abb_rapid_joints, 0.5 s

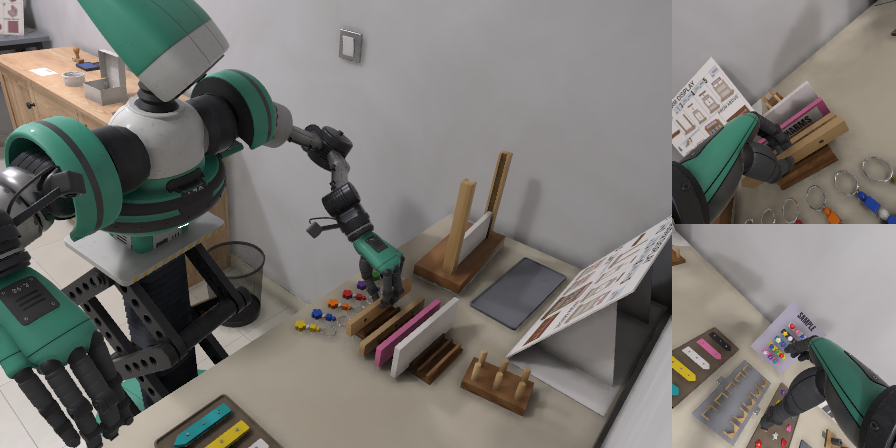R joints 10 75 39 115 80 -98 15, 415 -435 316, 0 0 -100, 100 0 0, 96, tips 15 -12 123, 21 106 124, 4 106 125, -13 107 122, -28 104 102. L joints 37 59 -46 131 24 -65 53, 479 154 67, 20 -4 -98, -96 19 -20, 6, tips 15 -36 124, 23 -57 125, 6 -57 125, -10 -42 56, -22 -42 51. Torso joints 228. Base. Camera 793 -609 738, -42 74 -52, 85 53 6
T_ROB_R: MoveAbsJ [10.0,74.9,38.8,115.0,80.0,-97.6,15.3], vmax, fine, tool0;
T_ROB_R: g_MoveTo 96.0;
T_ROB_R: Set_thumb [14.9,-12.0,123.1];
T_ROB_R: Set_index [21.1,105.6,124.2];
T_ROB_R: Set_middle [4.0,106.3,125.3];
T_ROB_R: Set_ring [-12.5,106.7,121.6];
T_ROB_R: Set_little [-28.1,104.4,102.2];
T_ROB_L: MoveAbsJ [36.7,59.4,-46.3,131.3,23.7,-65.0,53.5], vmax, fine, tool0;
T_ROB_L: g_MoveTo 6.5;
T_ROB_L: Set_thumb [15.1,-35.8,123.6];
T_ROB_L: Set_index [23.1,-57.2,125.2];
T_ROB_L: Set_middle [5.6,-57.3,124.6];
T_ROB_L: Set_ring [-9.7,-41.8,56.2];
T_ROB_L: Set_little [-21.9,-41.8,51.0];
Set_torso [227.7];
Set_base [0.0,0.0,0.0];

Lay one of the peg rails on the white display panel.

T_ROB_R: MoveAbsJ [10.0,74.9,38.9,115.1,80.0,-97.6,15.3], vmax, fine, tool0;
T_ROB_L: MoveAbsJ [36.6,65.2,-42.8,133.3,29.1,-63.4,53.2], vmax, fine, tool0;
T_ROB_L: g_MoveTo 0.0;
T_ROB_L: Set_thumb [18.1,-59.0,113.7];
T_ROB_L: Set_index [20.8,-43.9,120.1];
T_ROB_L: Set_middle [5.5,-47.5,119.7];
T_ROB_L: Set_ring [-10.7,-43.7,55.3];
T_ROB_L: Set_little [-21.6,-41.9,50.9];
Set_base [0.0,-0.1,0.0];
